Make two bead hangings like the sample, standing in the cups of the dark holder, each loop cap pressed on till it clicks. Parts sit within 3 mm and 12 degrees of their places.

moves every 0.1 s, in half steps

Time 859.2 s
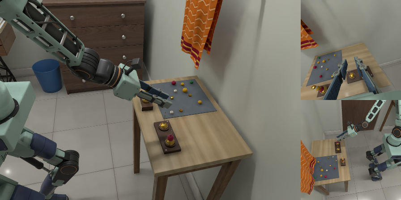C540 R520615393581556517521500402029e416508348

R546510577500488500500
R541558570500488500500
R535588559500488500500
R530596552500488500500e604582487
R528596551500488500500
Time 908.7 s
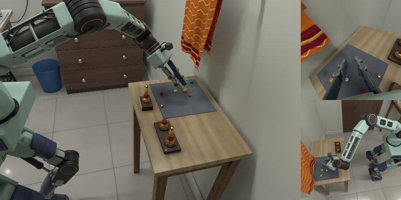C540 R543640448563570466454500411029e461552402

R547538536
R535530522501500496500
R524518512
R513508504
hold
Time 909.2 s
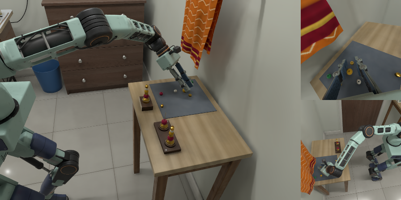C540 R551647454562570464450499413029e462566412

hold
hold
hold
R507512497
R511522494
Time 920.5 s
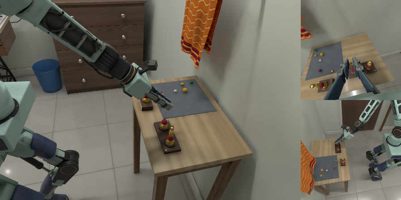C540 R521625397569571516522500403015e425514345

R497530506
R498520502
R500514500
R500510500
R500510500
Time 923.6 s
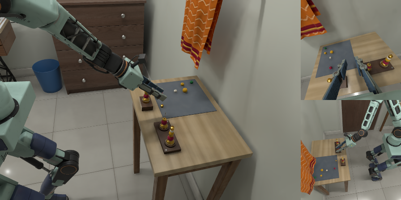C540 R517627417573566519525500403031e435521346

R541496594501496492500
R541502594503498492500
R541510594504498490500
R541520592502496490500
R540528590501496492500
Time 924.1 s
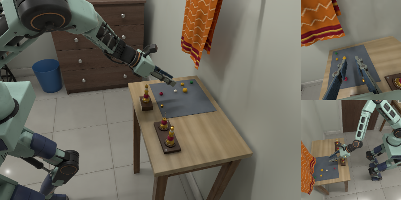C540 R529630443577560521527500404031e452532361

R538534588503496492500
R538540588504496490500
R539542584504498490500
R537544579503498492500
R534542565501498494500
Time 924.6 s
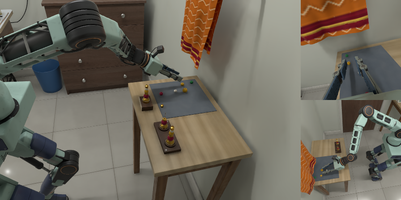C540 R539641465580554524529500404031e464550378

R527538545
R520532526
R515526509
R508514499
hold
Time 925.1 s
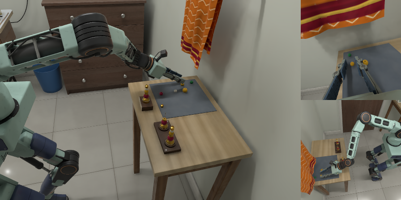C540 R544648470581554524529500404031e468559385

hold
hold
R508510503
R512520504
R513528504
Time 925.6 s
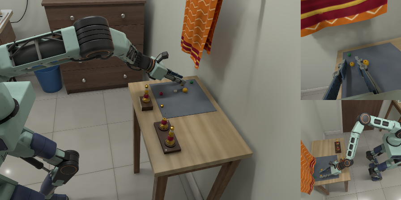C540 R545651471581554524529500404031e468561385

R512526504
R508518503
R504510503
hold
R500502500
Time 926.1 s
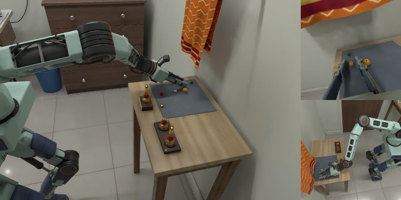C540 R547654471581554524529500404031e469565387

hold
hold
R500500500500500500482
hold
hold
hold
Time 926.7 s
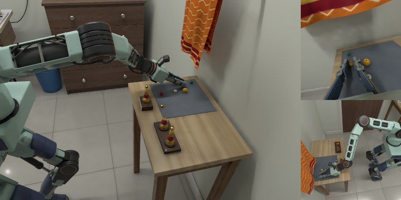C540 R547654471581554524529500404018e469565387

hold
hold
R500498500500500500495
R498490498
R494478497
R489462492
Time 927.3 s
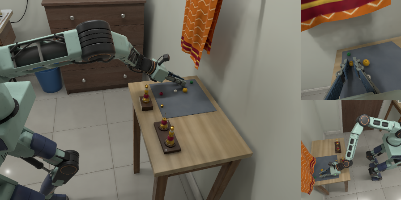C540 R547653471581553524529500404017e469563386

R484452485
R480444464e487452459
R477444443500502500500
R476450425
R474454416500504500500
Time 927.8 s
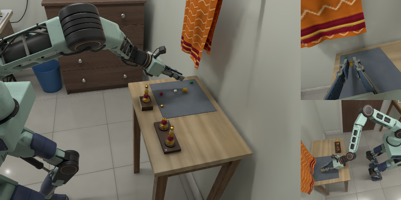C540 R541639461581553524529500404017e464549374

R474460414
R476464413500504502500
R477470409
R475474409500504500500
R473478406500504500500
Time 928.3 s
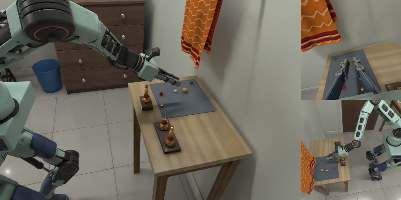C540 R533628435582553522526500403017e453535356

R473482406
R472486404500502500500
R473492406500504500500
R474494412
R476496415500504502500
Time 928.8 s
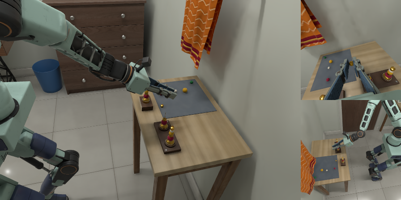C540 R525624410582553520523500403017e438527339

R478502427
R483506446
R490508464
R492508476
hold
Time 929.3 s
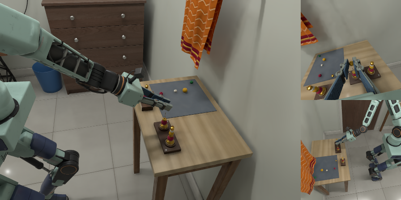C540 R521626396582554519522500403017e430526330

hold
hold
R498508502
R495516503
R497518504
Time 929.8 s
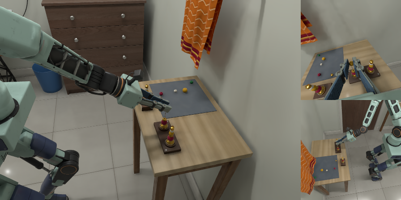C540 R520627396582554519522500402017e431528330

R499514504
R500510502
R498510500
R498510500
R500510500
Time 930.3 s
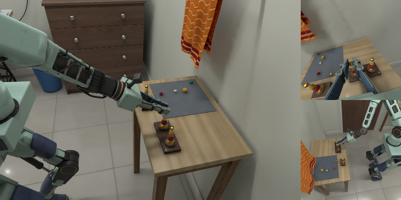C540 R520631396582554519522500402017e434531329

R500512500
R500514500
R500520500
R500526500
R500526500
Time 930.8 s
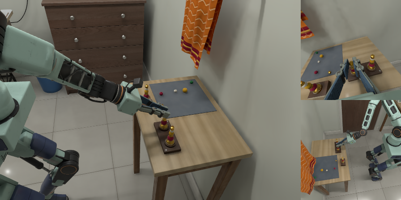C540 R520636396582554519522500402017e437536327

R500522500
R500518500
R500512500
hold
hold
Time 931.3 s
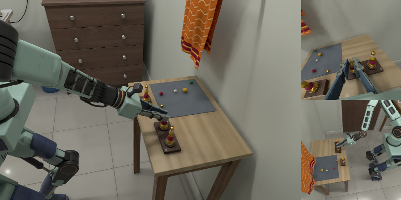C540 R520639397582553519522500402017e440540326

R500500500500500500513
hold
hold
R500500500
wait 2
R488492498
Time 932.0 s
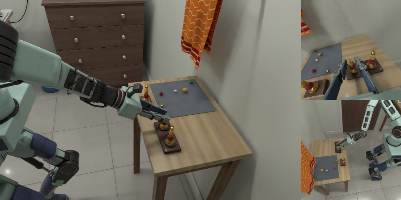C540 R520639396582553519522500402030e440540326

R474480496
R466468507
R467462525
R487468563500502500500
R510476595
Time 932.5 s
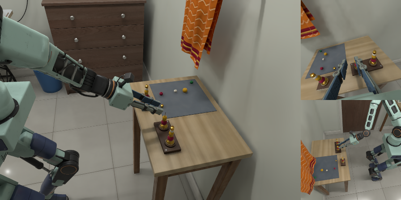C540 R513632402583553518522500402030e437532331

R526486608500504502500
R529492606
R529502604500504500500
R529510606500504500500
R529516604
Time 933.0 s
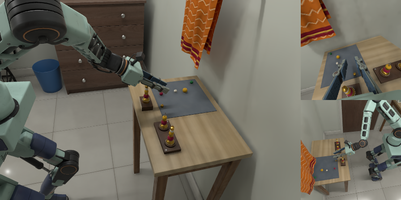C540 R520631429582554516518500402030e453536355

R529524602500502502500
R532534597500502502500
R534542587500502500500
R533548556
R531552532
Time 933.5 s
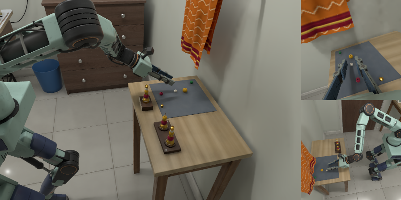C540 R529639455582556513516500401030e464550377

R525542510
R516530501500500500500
R508514499
hold
hold
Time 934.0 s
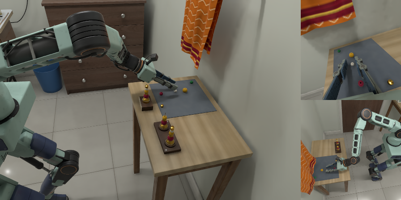C540 R534648457582556513515500401030e467556379

hold
hold
R506510501
R512520502
R514526502
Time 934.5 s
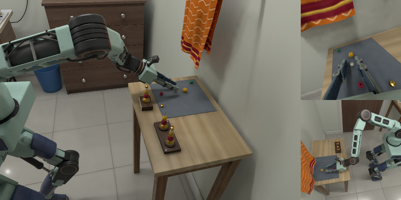C540 R535650457582556513515500401030e467558379

R512526502
R508518501
R504512501
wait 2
R500500500
hold
